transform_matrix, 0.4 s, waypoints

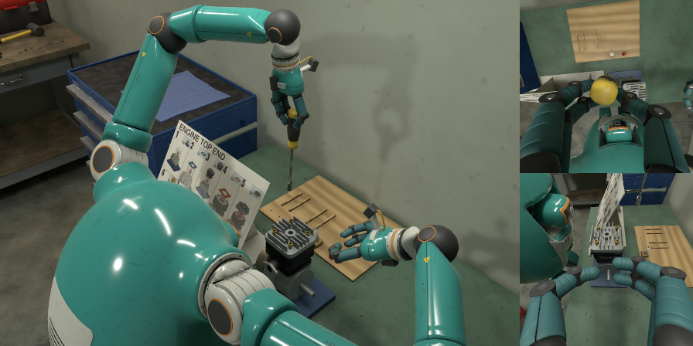R 319 -217 287, -7 83 -56, 100 7 -1, 16, tips 0 -17 129, 12 16 130, -12 16 131. L 403 27 449, 18 1 -98, -14 -99 -3, 19, tips 0 19 145, 12 -23 147, -12 -12 144. Base. Camera -285 -659 1017, 52 61 -60, 76 -65 0
right matrix: -0.030 0.997 -0.068 0.319 0.558 0.073 0.827 -0.217 0.829 -0.013 -0.558 0.287; gripper: 0.016; thumb: 0.000 -0.017 0.129; index: 0.012 0.016 0.130; middle: -0.012 0.016 0.131
left matrix: 0.974 -0.142 0.178 0.403 -0.145 -0.989 0.005 0.027 0.176 -0.031 -0.984 0.449; gripper: 0.019; thumb: 0.000 0.019 0.145; index: 0.012 -0.023 0.147; middle: -0.012 -0.012 0.144
base: 0.000 0.000 0.000

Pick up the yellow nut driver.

right matrix: -0.030 0.997 -0.068 0.319 0.558 0.073 0.827 -0.217 0.829 -0.013 -0.559 0.287; thumb: 0.000 -0.018 0.129; middle: -0.012 0.016 0.130
left matrix: 0.967 -0.153 0.204 0.307 -0.155 -0.988 -0.004 -0.027 0.203 -0.028 -0.979 0.455; gripper: 0.004; thumb: 0.000 0.005 0.140; index: 0.012 -0.004 0.141; middle: -0.012 -0.011 0.143
